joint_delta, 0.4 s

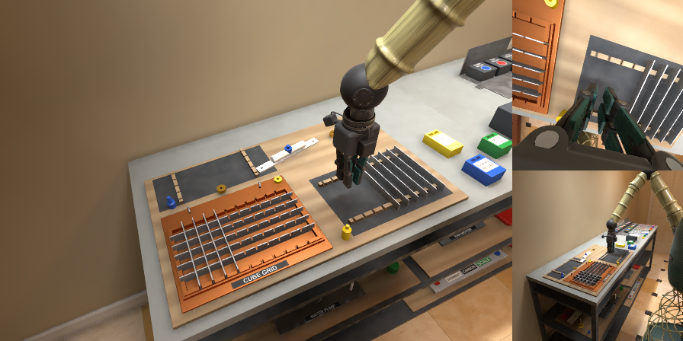R joints 151 22 6 124 -41 -34 52, 600 -282 961, 0 1 -100, -37 -93 -1, 13. Torso joints 619. Base. Camera 340 217 1490, 57 -47 -68, -69 -71 -9

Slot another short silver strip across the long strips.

R523546417520455518457500 B500500500
